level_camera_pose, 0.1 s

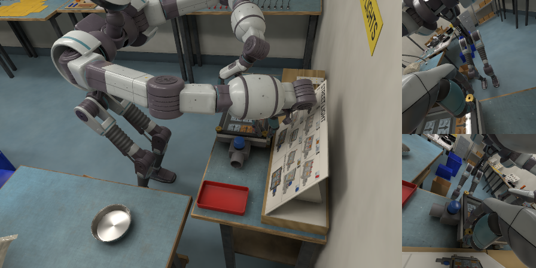R 158 851 814, 1 100 1, -79 0 61, 14, tips 22 41 153, 34 76 154, 8 77 154. L 41 851 1110, 1 100 1, 100 -1 -1, 15, tips 20 -40 153, 34 -77 155, 9 -73 154. Base. Camera 1769, -8 71 70, 99 12 0
R540713454501600501421500561014t500500500i500500500m500500500 L510713527501600501600499499015t500500500i500500500m500500500 B500500500

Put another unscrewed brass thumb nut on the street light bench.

R539713454500600500401500516000t502521493i498491497m500490495 L510713528500600500588500547000t504478492i498511496m500508496
